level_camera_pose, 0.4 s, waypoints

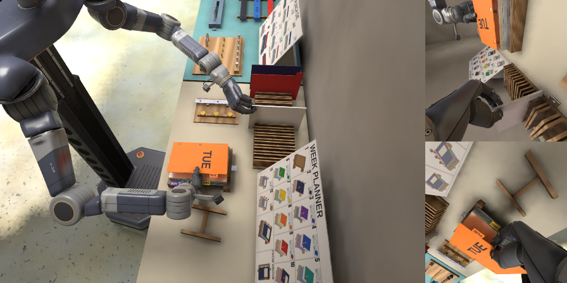R -92 838 426, 6 23 97, 1 97 -23, 0, tips 15 40 123, 24 52 125, 6 51 125, -10 43 56, -22 42 51. L 117 815 684, 86 50 -9, 10 0 99, 3, tips 15 -37 124, 24 -56 125, 7 -54 126, -10 -41 66, -21 -40 59. Base. Camera 956, -4 84 55, 100 5 0
R477710357506523597501597477000t500500500i500500500m500500500r500500500l500500500 L529704421586550491510500599003t500500500i500500500m500500500r500500500l500500500 B500500500

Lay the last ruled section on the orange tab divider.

R477710356511523597500597477000t502518492i498492496m499490494l501499501 L529699421586550491510500599000t502480492i497510497m499511494r500500497l500500498 B500501500
